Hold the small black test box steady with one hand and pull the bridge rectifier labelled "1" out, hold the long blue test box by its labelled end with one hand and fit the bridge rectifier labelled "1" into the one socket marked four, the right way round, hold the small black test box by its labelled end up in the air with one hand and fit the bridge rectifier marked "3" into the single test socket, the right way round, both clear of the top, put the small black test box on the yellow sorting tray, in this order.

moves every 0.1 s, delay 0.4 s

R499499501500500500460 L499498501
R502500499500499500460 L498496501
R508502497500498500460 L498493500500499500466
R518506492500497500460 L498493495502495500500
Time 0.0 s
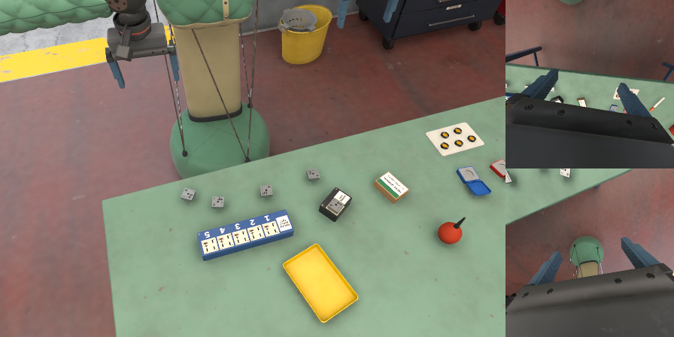C555 R444650413500600500402500479110e323623434 L570641457500600500598500521110e655606548

R529510487500495500473 L497496488505490501500
R539514483500493500500 L495505480509483503500
R546516480500492499500 L493515472512476505500
R548517479499492499500 L492522467513472507500e491501462
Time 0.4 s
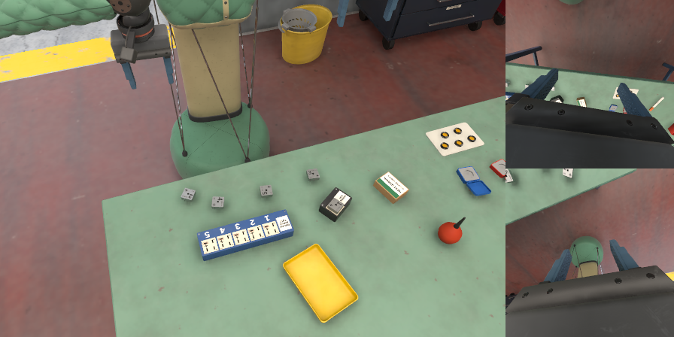C555 R448651411500600500403500477053e327624431 L569639456500600501597500524106e654605546

R549517479499491500500 L490525464513469509500e491504464
R549516480499491500500 L490525464511469510500e492507469
R548515480499492499500 L489526463510469511500e493512472
R549516480499492499500 L489525462509468513500e494515476
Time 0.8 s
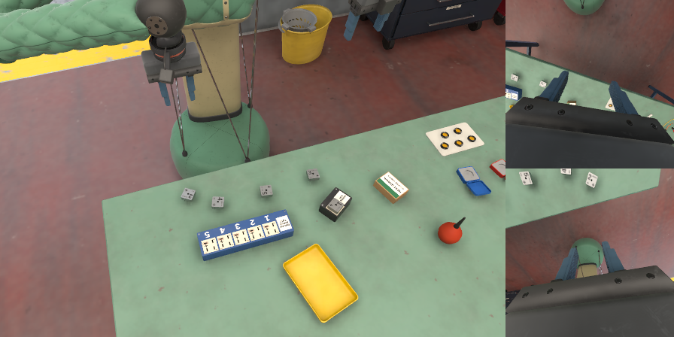C555 R466658402500600501406500467045e344627421 L567645444490598516585500553076e651604534

R548517479500491499500 L488525460507469514500e495516480
R549517478500491499500 L489526458505469515500
R548516478499491499500 L489525458504469516500
R549516479499491499500 L489524457502468516500
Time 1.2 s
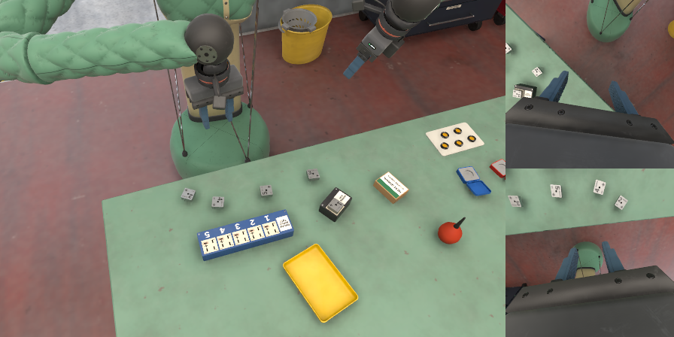C555 R487666393499600500411500455045e364630413 L563656428466591522553499585076e649608524

R549516479499491499500 L490525456500468516500e498523491
R548516479499492499500 L491524455497468516500e499523494
R549516478499492500500 L492524454496468516500e499524495
R549516478499491500500 L493523454494468516500e498523494
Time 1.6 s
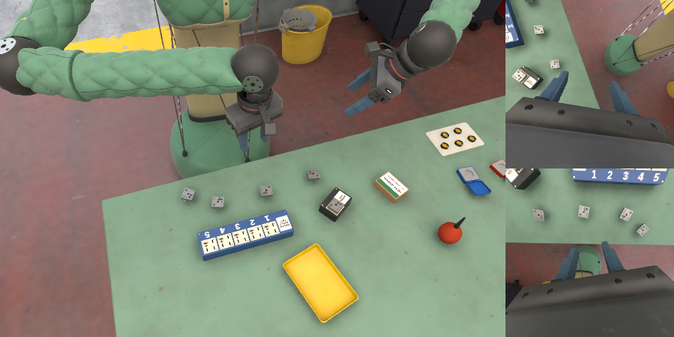C555 R508673383500600501417500444045e385633409 L559668410440579507510499599076e648616520

R549518478499491499500 L494524454492468516500
R547517478499492499500 L495523454491468514500
R543517480499492499500 L495523457490470512500
R536519484499493499500 L495523463491475509500
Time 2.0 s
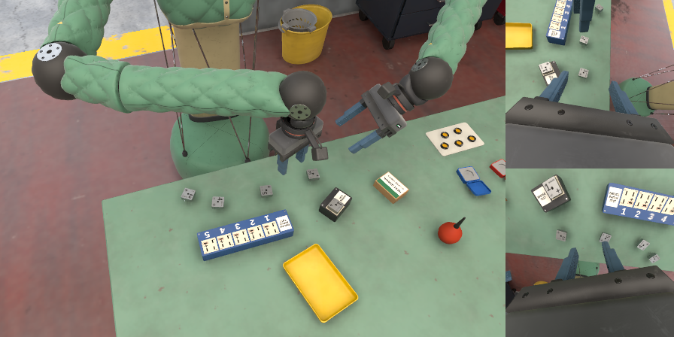C555 R529681374499600501425500434045e408635408 L556679390427563474466499594076e648624519

R525521489499495499500 L494523471492482506500
R514519494 L493519481495489503500
R505514497 L493515490497495501500
R500508499 L495508496
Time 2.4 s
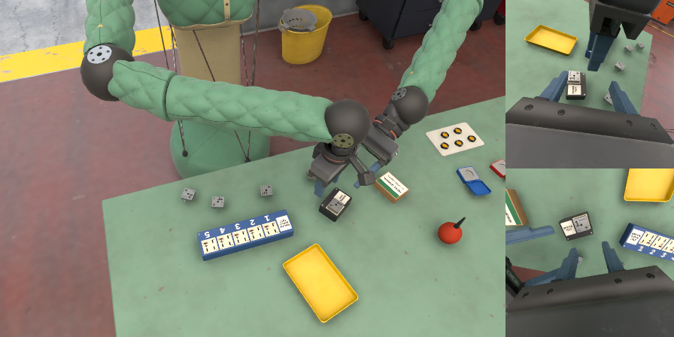C555 R548690365500600501433501426045e429637411 L554690372435546439431499572076e646631515

hold
hold
L498498501
R498499501
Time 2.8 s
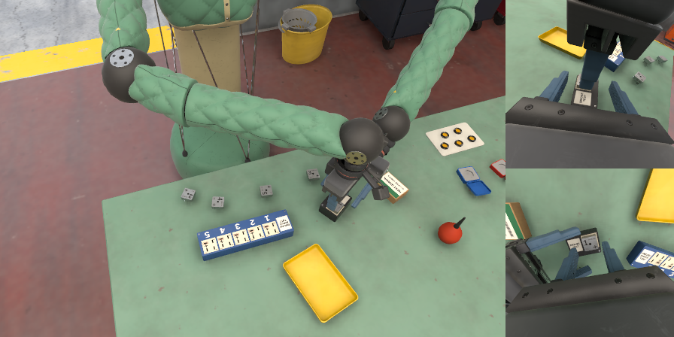C555 R552697363500600501435500424045e434640412 L553698366440541431424499565076e644634510

hold
hold
hold
L497497501
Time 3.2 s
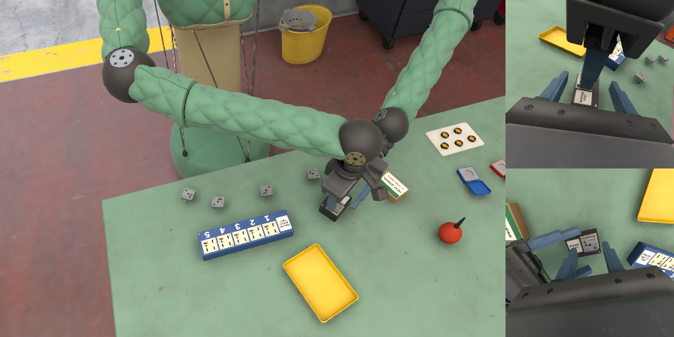C555 R552697363500600500434500424045e434640412 L553698366440541431424500565076e644634510

R498497502 L496496502
R498496502 L496495502
hold
hold
hold
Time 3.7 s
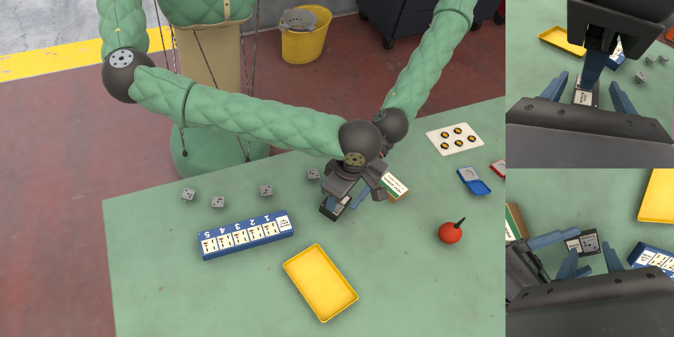C555 R552697363500600500434500424045e434640412 L552698366440541431424500565076e644634509

R499503501 L497501499
R500507500500499500495 L496505498500500500488
R500511500 L495509496
R500512500 L496512495
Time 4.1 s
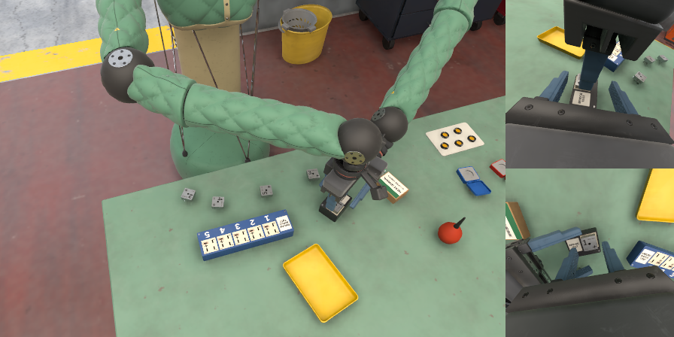C555 R552696364500600500434500424045e434640412 L552698366440541431424500565076e644633509

R499510501 L495512495
R499505501 L495509497
L495505499
L497501500
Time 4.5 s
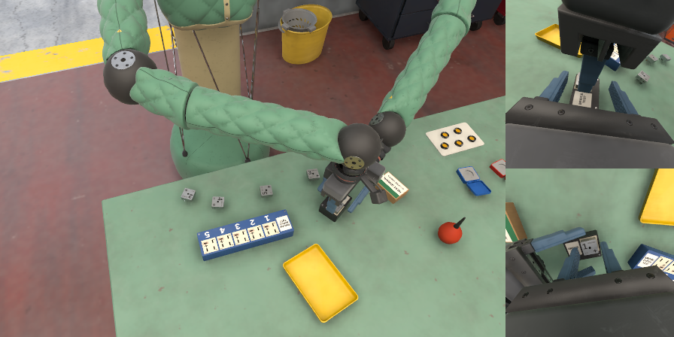C555 R552701363500600500435500424040e434642412 L551702364440541431425500566076e642637507

hold
hold
R499499501499500500460 L498498501500499500460
L498498501500499500460
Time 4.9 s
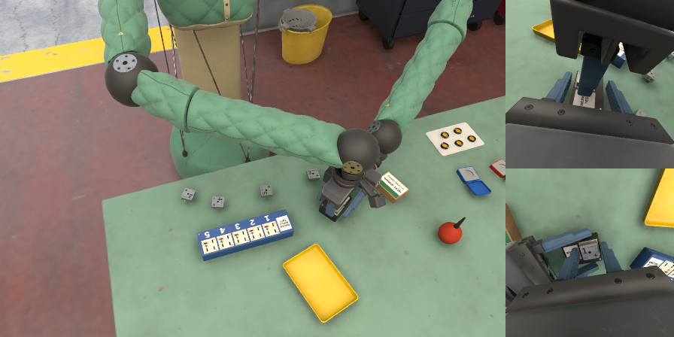C555 R552703363500600500435500424040e435643412 L550705363440541431424500565064e641640506

L498498501500500499460
L498498501500500499490
L498498501500500500490
L498498501500500500490
hold
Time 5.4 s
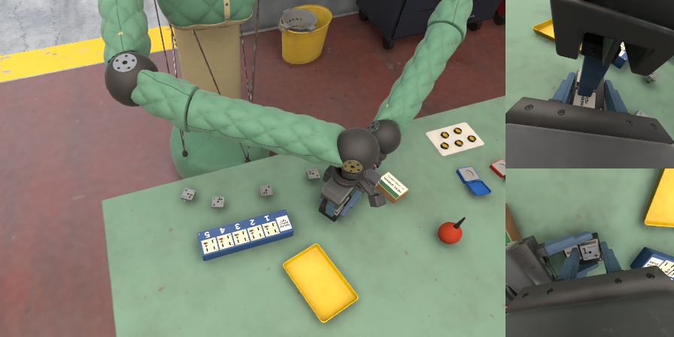C555 R552703363500600500435500424029e434643412 L550705363441541431424499565050e641639506

hold
hold
hold
R499496501 L498500501
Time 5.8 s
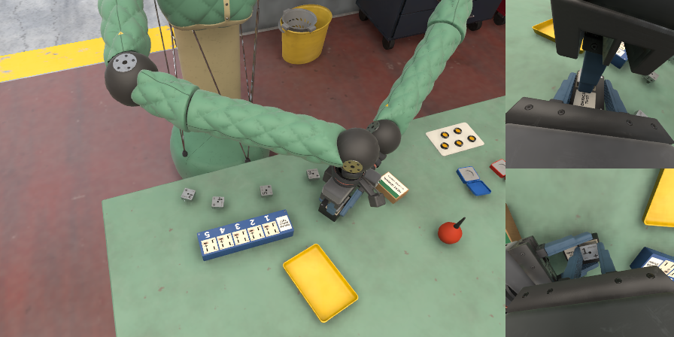C555 R552703363500600500435500424028e435643412 L550705363441541431424499565049e641639506

R499494501 L498502501
R499492501 L498503501
R499489501 L498505501
R499486501
R499482502
R499478502 L498504501
R499474502 L498503501
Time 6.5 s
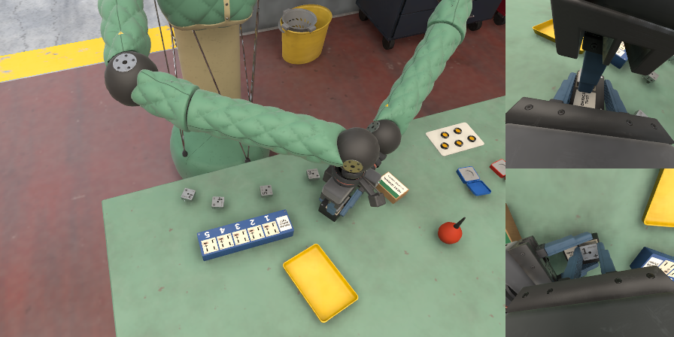C555 R552703363500600499435499424028e434643412 L550705363440540430424500565049e641641506

R498483501 L498500501
R498491500
L498499500
hold
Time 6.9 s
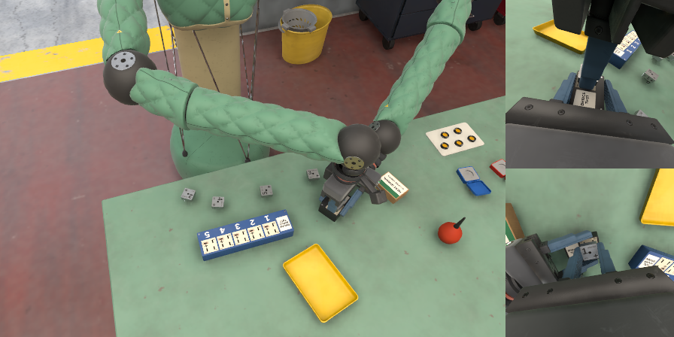C555 R553697363500600499435499424028e434639412 L550705363440540430424500565050e641641506

hold
R499498501
L499499501500500499526
hold
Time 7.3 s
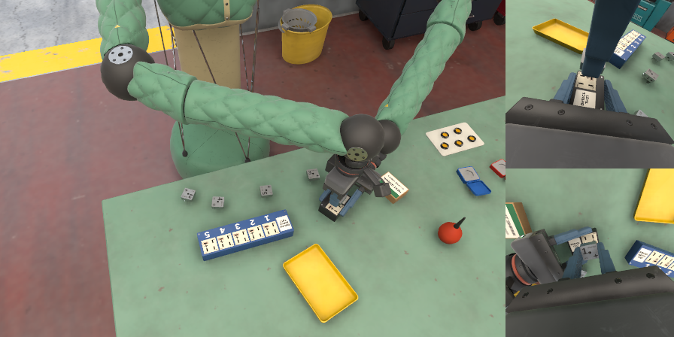C555 R552694363500600500435500424028e434638412 L550705363440540430424500565049e641640506

hold
hold
L498497501
hold
R497498501500501500500
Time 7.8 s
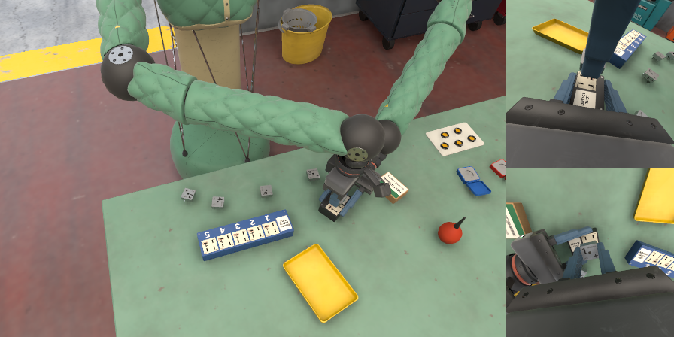C555 R552694363500600500435500424028e434638412 L550706363440540431424500565062e641640506

R490498498500502500500 L498492501
R481498494500504500500 L496485500500501500510
R466498489500508500500 L490480498502504498500
R454498486501511500500 L483480496503508497500e491497483
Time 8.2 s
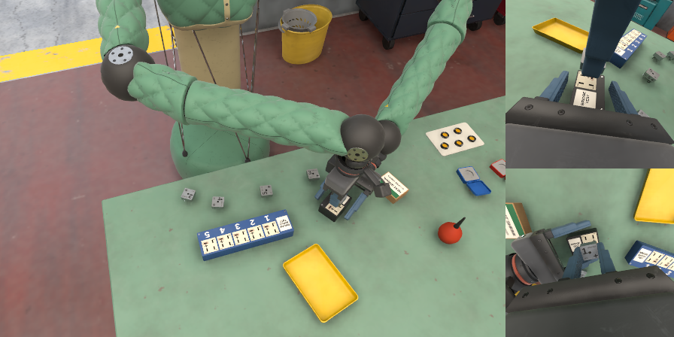C555 R552694363500600500435500424028e434638412 L550706363441541431424500565075e641639506

R446499482501513499500 L475486494504512495500e486504476
R444499481500514500500 L470495492506515494500e481512470
R445500482500513500500 L467500491506516493500
R447499483500513500500 L468499491506517492500
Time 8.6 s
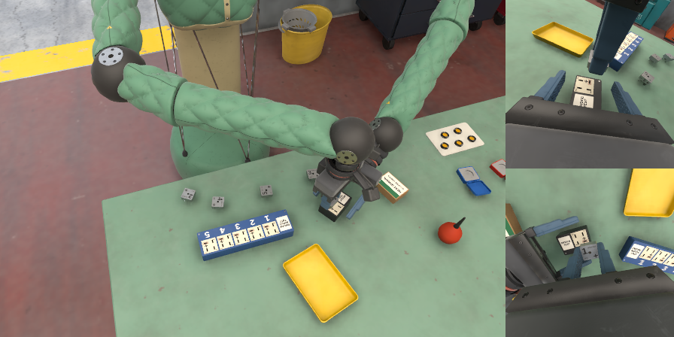C555 R542694360500600499429499430028e422638410 L548700362439543434427500568085e640635503

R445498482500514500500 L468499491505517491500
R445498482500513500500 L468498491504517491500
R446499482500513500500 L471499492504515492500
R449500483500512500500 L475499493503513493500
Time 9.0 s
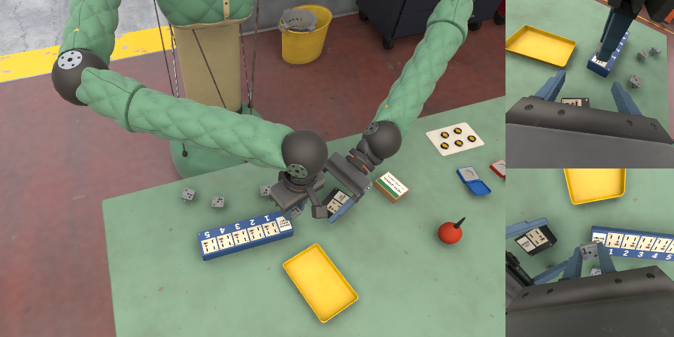C555 R520694352500600500417500445028e402639408 L536699359430553451443500582085e633636491

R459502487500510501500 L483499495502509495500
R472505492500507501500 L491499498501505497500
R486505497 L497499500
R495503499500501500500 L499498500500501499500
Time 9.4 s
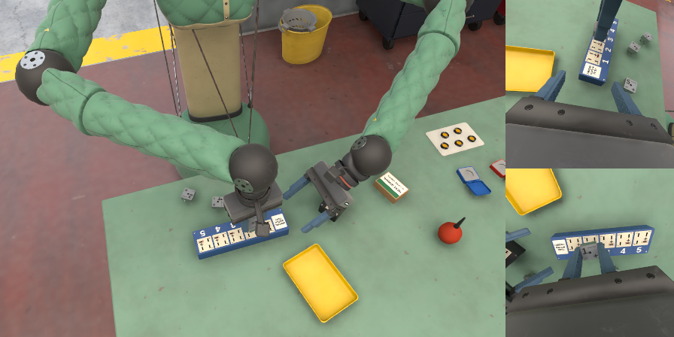C555 R497694344500600499407500462028e385639410 L523699355428564472464500593085e622634478

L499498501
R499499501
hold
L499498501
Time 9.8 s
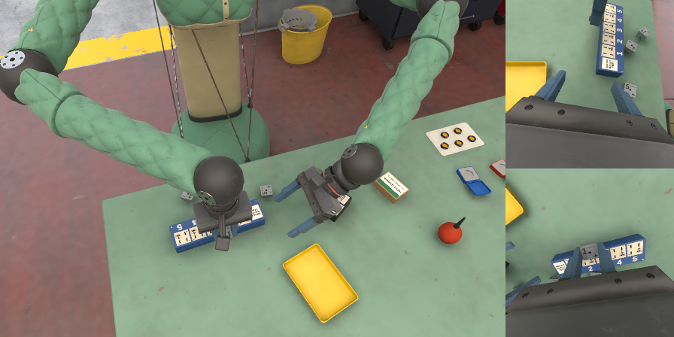C555 R487697341499600500405499470028e380640410 L520699354429567478470500596085e619634475

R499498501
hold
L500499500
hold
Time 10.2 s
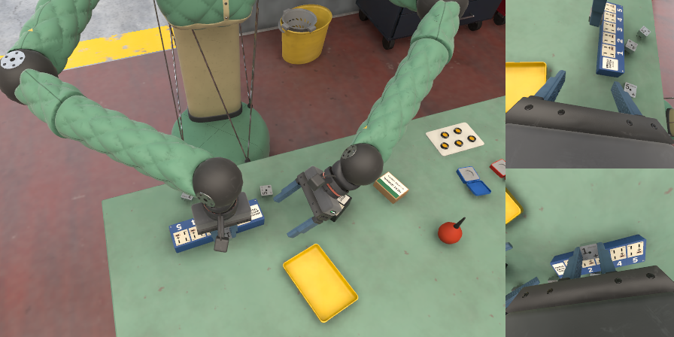C555 R487697341499600500405499470028e380640411 L520699354429567478471500596085e619634474

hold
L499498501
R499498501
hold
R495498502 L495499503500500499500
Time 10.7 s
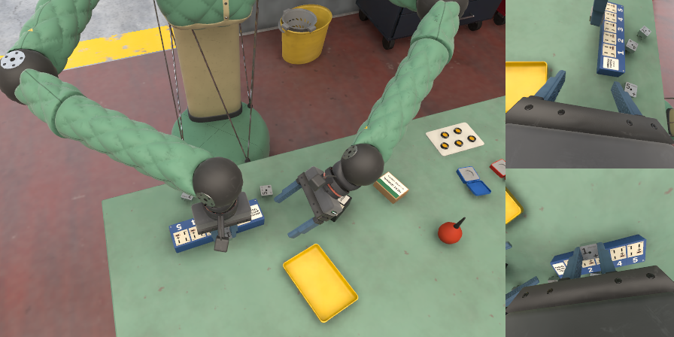C555 R487697341499600500405499470028e380640410 L520699353429567478471500596085e619634475

R487498504500499500500 L488499506501499497500e490494489
R476498508500498499500 L477499510502498493500
R464498511500497499500 L464497514504497489500
R462498512500497500500 L461498516504496487500
R471498509501497500500 L468498513503497489500
R485499506 L483499508502498494500
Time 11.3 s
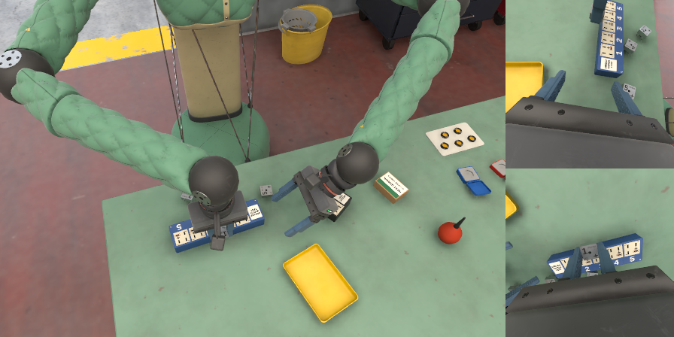C555 R482697342500600500405500469028e374640412 L516700355432570478469500595085e618629472

L494500504
R501499501 L500500502501500499500
R501498501 L500499502
hold
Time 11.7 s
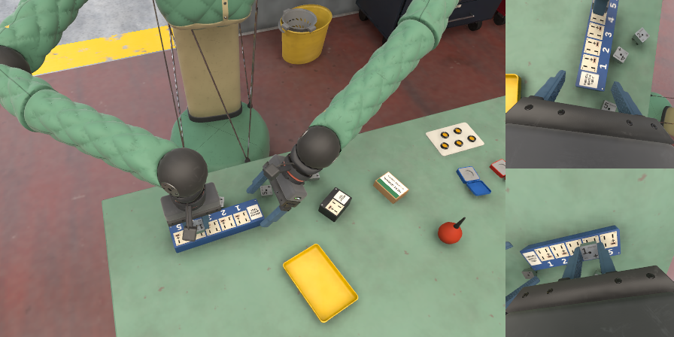C555 R470697346500600500406500465028e363640415 L503700360444580479465500594085e611615466

hold
hold
hold
hold
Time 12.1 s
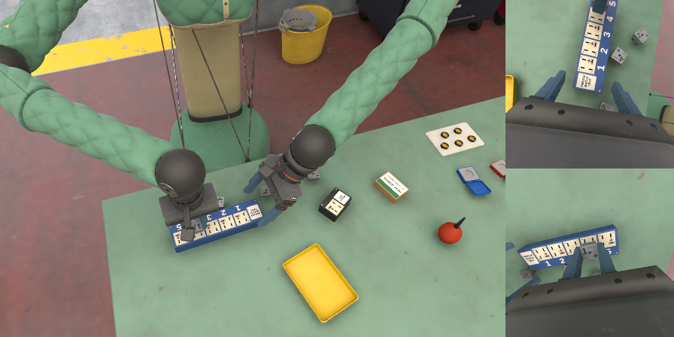C555 R470697346500600500406500465028e363640415 L503700361445581480465500594085e610614465

R503499501 L502499501
R504499501 L503499501
hold
R501498501
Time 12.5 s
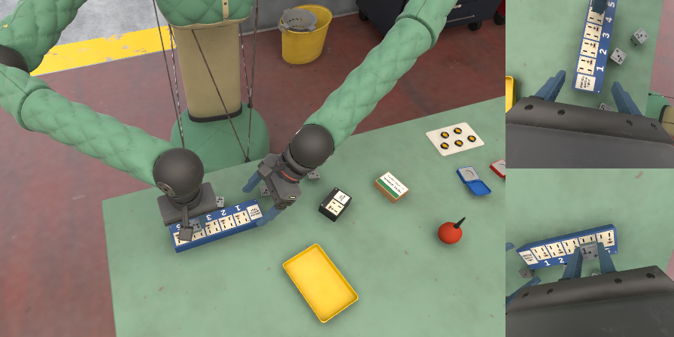C555 R469697346500600500406500466028e363640415 L502700361445581480465500594085e610614465

hold
hold
R500500501 L499502501
R499501501 L497507501499500500489
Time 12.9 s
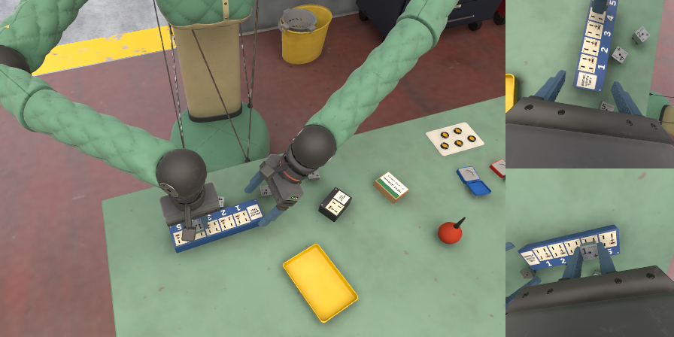C555 R471697346500600500406500465028e363640414 L503700361445581480465500594085e610615466

R499503501 L496511500
R499504501499500500500 L496513500500500500500
R499504502 L497512500
R499502502 L497510500e491513492
L498506500e492511493
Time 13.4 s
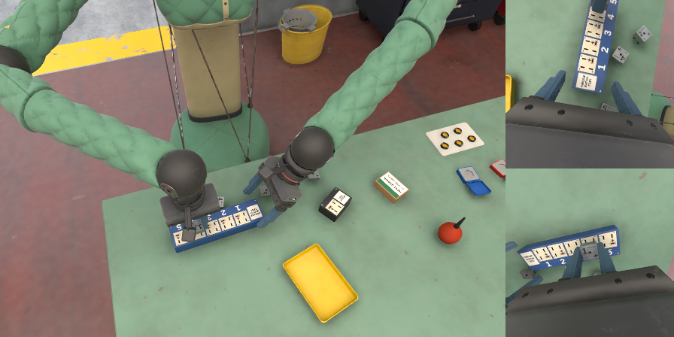C555 R470698346500600500406500465028e363641415 L502703360445581479465500594075e609616465

Le493509494
hold
hold
hold
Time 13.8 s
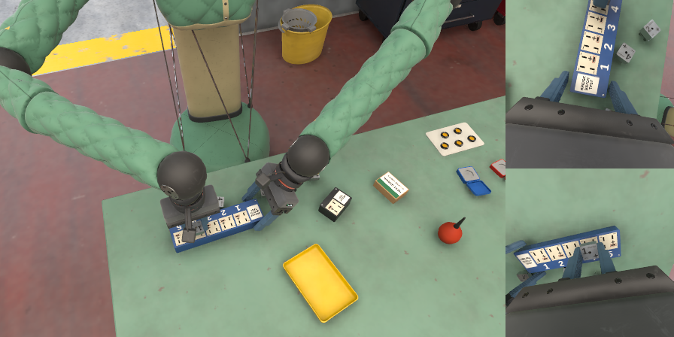C555 R470700346500600500406500465028e363642415 L501708360445581480465500594074e608619463

L500499501500500500460
L500499501500500500460
L500498501500500500460
L499498501500500500460
R500498501 L499498501500500500490
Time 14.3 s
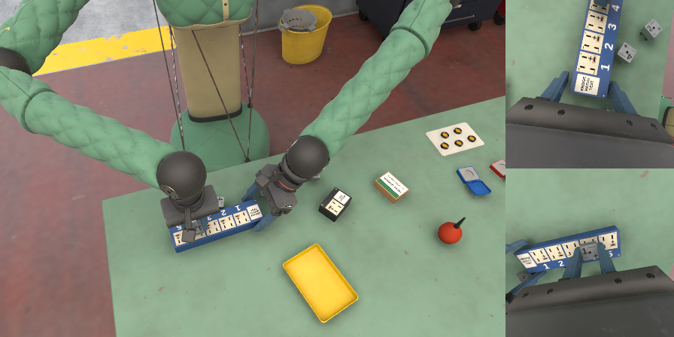C555 R470700346500600500406500465028e363642415 L501708360445581480465500594074e607618463

L500498502500500500490
L500498502500500500490
hold
L500498501
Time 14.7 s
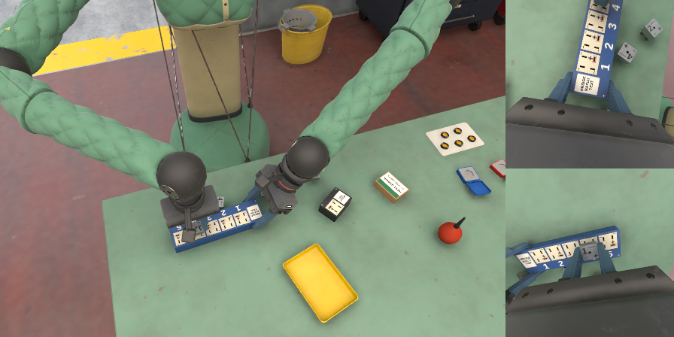C555 R470700346500600500406500465028e363642415 L501708360445581480465500594060e607618463

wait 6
R499498501 L498497501
R498498501
hold
hold
hold
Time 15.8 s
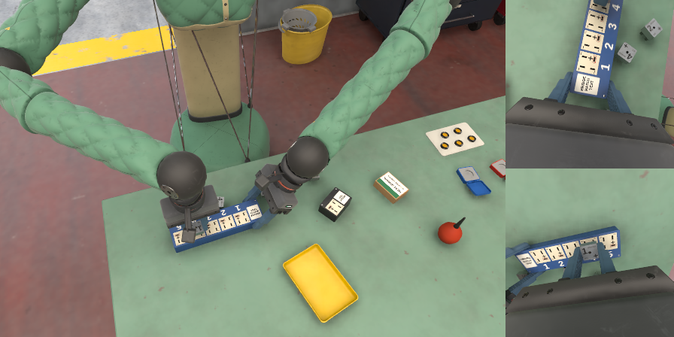C555 R470700346500600500406500465028e363642415 L501708360445581480465500594060e607618463

R500499502
R500500502
R500503502
R500504501
R500504501
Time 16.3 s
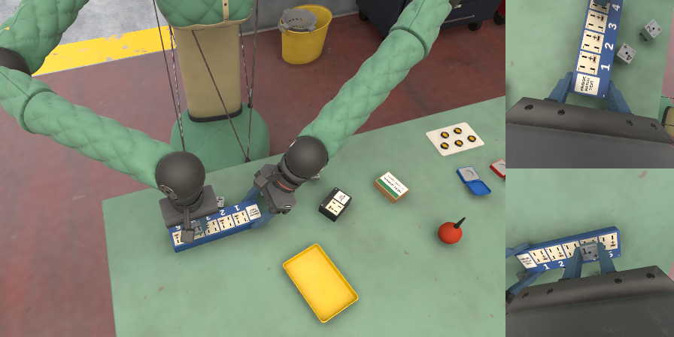C555 R470700346500600500406500465028e363642415 L501708360445581480465500594060e607618463

R500504501501500500500
hold
hold
hold
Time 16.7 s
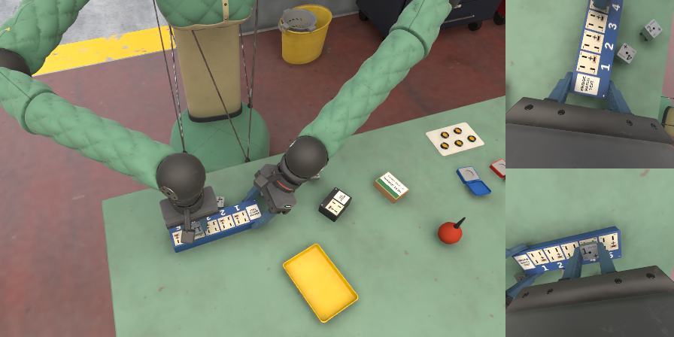C555 R470701346500600500406500465028e363642415 L501708360445581480465500594060e607618463

R500506502
R500509502
R500512501
R500514501
R500515501
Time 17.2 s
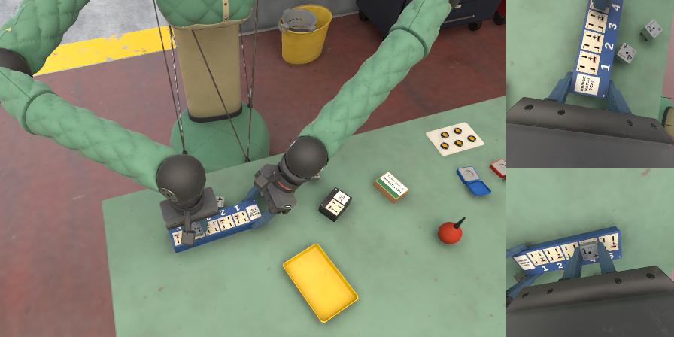C555 R470701346500600500406500465028e363643415 L501708360445581480465500594060e607618463

hold
R500507501
R500503502
R500500502
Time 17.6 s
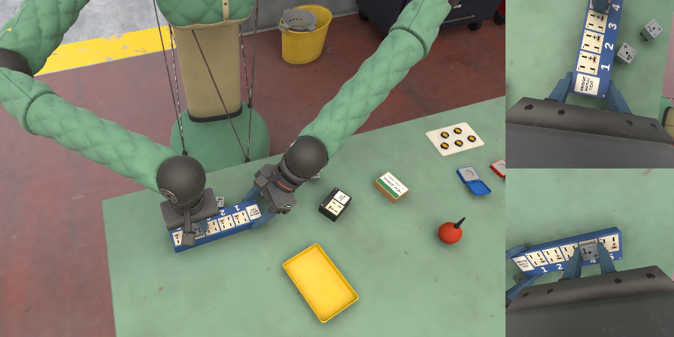C555 R470703346500600500406500465028e363644415 L501708360445581480465500594060e607619463

R500496502
hold
R500496502
hold
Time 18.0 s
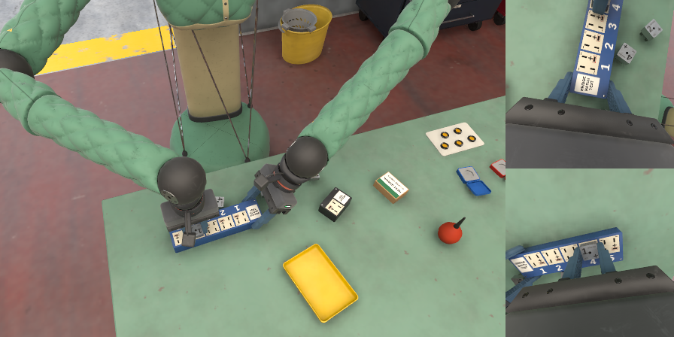C555 R470703346500600500406500466028e363644415 L501708360445581480465500594060e607619463

hold
R500497501500500500517 L500499501499500500526
L500499501
hold
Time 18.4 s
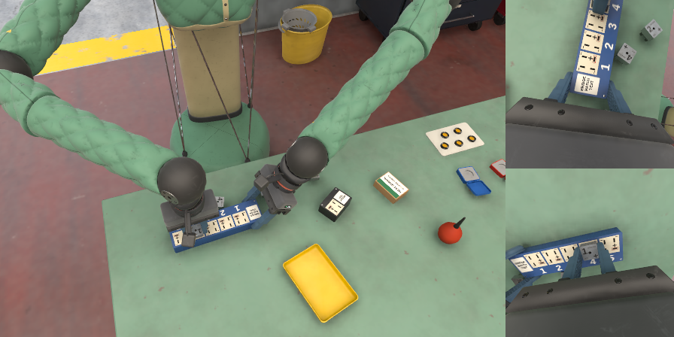C555 R470703346500600500406500466028e363643415 L501708360445581480465500594060e607618463

hold
hold
hold
R500498501 L500498501
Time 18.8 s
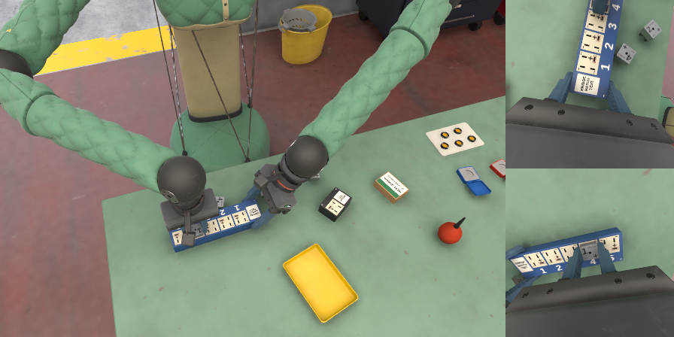C555 R470703346500600500406500466045e363643415 L501708360445581480465500594074e607618463

R500492502 L500492501
R501484502 L501484501
R504475504 L503474502500499501500
R509471507500501500500 L508469503499497503490
R522477515500502500500 L520475505497494506500
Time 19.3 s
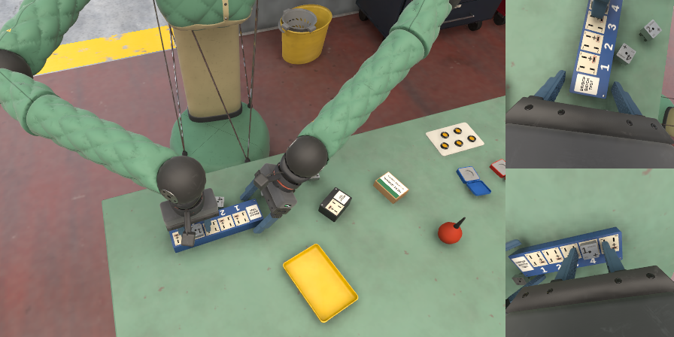C555 R470702346500600500406500466045e363643415 L501708360445581479465500594086e607618463

R535488522500502500500 L532485506496491509500
R546498528500503500500 L542493508494489512500e533524531
R549502530500504500500e538511493 L545497507493488513500e534527537
R550504532500504500500e541512493 L546499508492488513500e533530538
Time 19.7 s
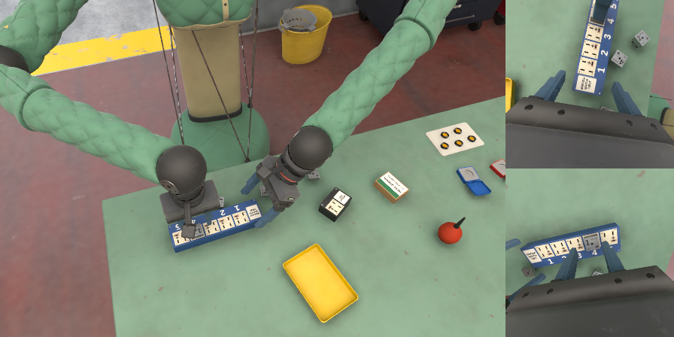C555 R472693347500600500406500467045e365639414 L503698360443579477463500593086e613614468

R548506531500504500500 L544499508492488513500
R547503530500504500500 L545496507491487512500
R548504532500504500500 L545498508490487512500
R548504531500504499500 L545497508490487511500
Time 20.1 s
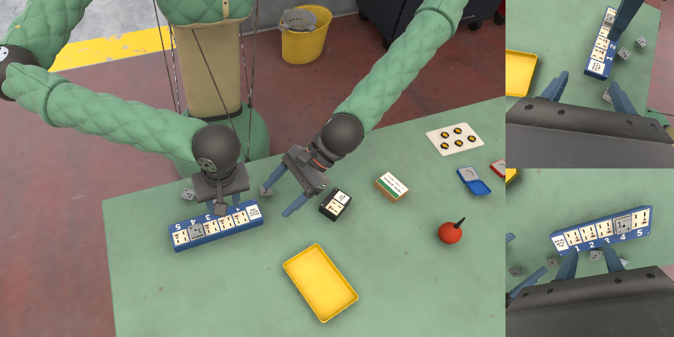C555 R491692359500600500404500471045e377641411 L520695363436566461448500585076e629621485

R548504531500504499500 L543499508490488510500
R548504531500504500500 L532501504491491508500
R548505531500503500500 L521506502494493506500
R542506527500503499500 L508505500497496503500
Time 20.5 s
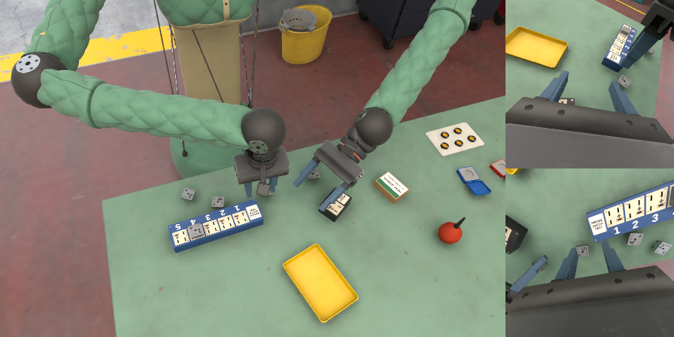C555 R512695371499600500403499477045e393643409 L540695365435548442433500575076e641633504

R535508523500503499500 L500503499
R522508516
R511508509
R504505504
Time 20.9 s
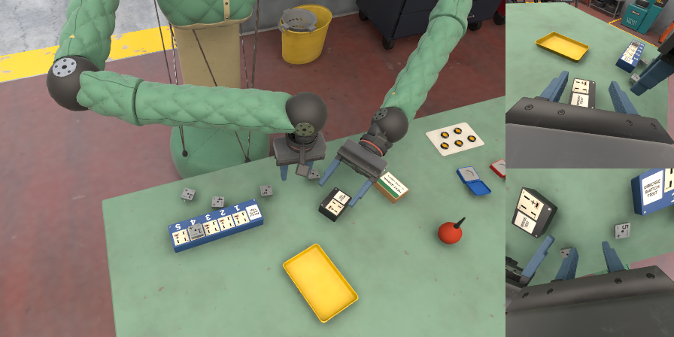C555 R533697384499600500402499482045e410645409 L553697367438535429424500566076e644645514

L499498502
L499498502
hold
hold
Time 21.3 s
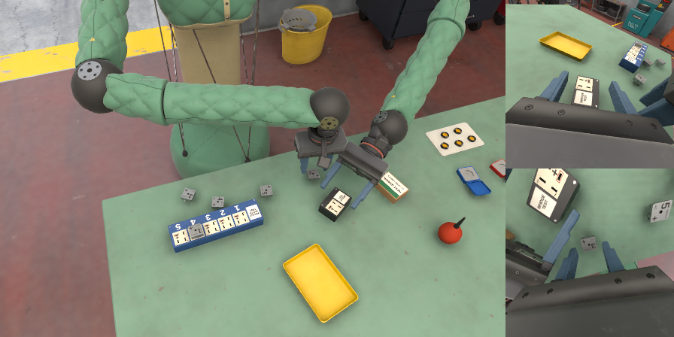C555 R542701389500600500401500484045e417647410 L553698366439534429424500565076e644645514

hold
hold
hold
R497498501 L496497500
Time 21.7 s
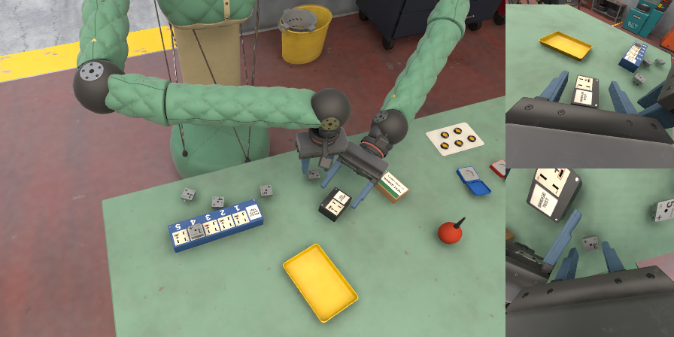C555 R542702389500600500401500484045e417647410 L553698367439534429424500565076e644645514

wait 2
R499498501
hold
L498498501
R499501500 L497501500
